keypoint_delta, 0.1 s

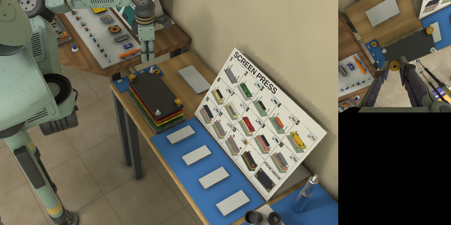R -82 887 1006, 0 100 1, 10 1 -99, 25. Camera 1099, -1 77 64, 100 1 0

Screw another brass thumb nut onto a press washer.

R508488463487500482513500513
